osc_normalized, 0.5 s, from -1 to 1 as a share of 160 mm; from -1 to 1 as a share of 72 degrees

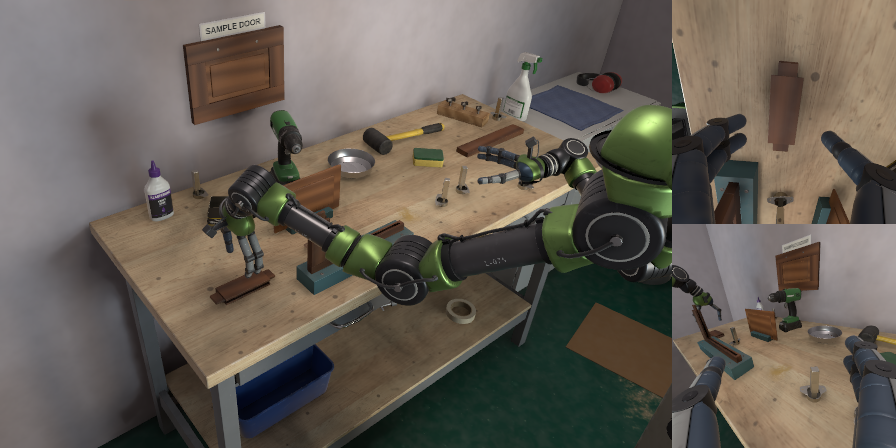R 600 -181 1073, 76 64 -10, 64 -76 1, 126, tips 0 -75 146, 12 74 147, -12 74 147. L 733 486 994, -1 0 -100, 100 -1 -1, 82, tips 0 50 145, 12 -49 146, -12 -49 147. Base. Camera -186 990 1859, 61 -52 -59, -63 -78 4

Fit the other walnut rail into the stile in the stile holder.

[0.000, 0.000, 0.000, 0.000, 0.000, 0.000, -1.00, 0.000, 0.000, 0.000, 0.000, 0.000, 0.000, 0.000, 0.000, 0.000, -0.004, -0.004, -0.158, 0.001, -0.006, 0.001, -0.14, 0.000, -0.036, 0.001, 0.000, 0.033, 0.000, 0.000, 0.033, 0.000, 0.000, 0.000, 0.000]
